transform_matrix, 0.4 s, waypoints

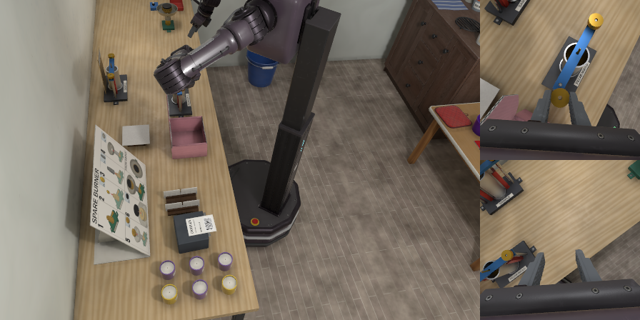R 518 -127 1058, 41 10 -91, 13 -99 -5, 50. L 392 162 978, 38 -19 -91, -44 -90 0, 28. Base. Camera -377 1257 2105, 24 -59 -77, -88 -47 9
right matrix: 0.903 0.126 0.410 0.518 0.095 -0.991 0.095 -0.127 0.419 -0.047 -0.907 1.058; gripper: 0.050
left matrix: 0.812 -0.445 0.378 0.392 -0.403 -0.896 -0.188 0.162 0.422 0.000 -0.907 0.978; gripper: 0.028
base: 0.000 0.000 0.000

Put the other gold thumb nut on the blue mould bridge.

left matrix: 0.812 -0.444 0.378 0.399 -0.403 -0.896 -0.187 0.158 0.422 -0.001 -0.907 0.975; gripper: 0.019
